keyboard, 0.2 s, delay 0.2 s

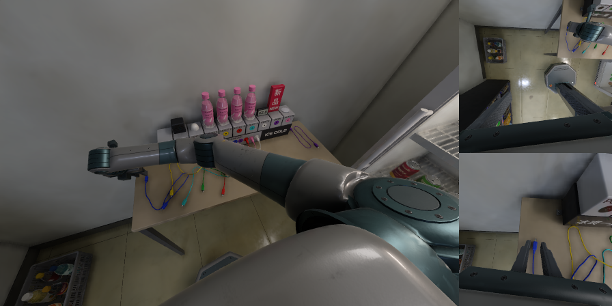R -418 623 395, -8 91 40, 98 0 21, 27. L -580 180 24, 8 99 -9, 88 -3 47, 128. Base. Head -27 50. Camera 684, 0 76 65, 100 0 0

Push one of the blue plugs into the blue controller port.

R> d1 f14 s2
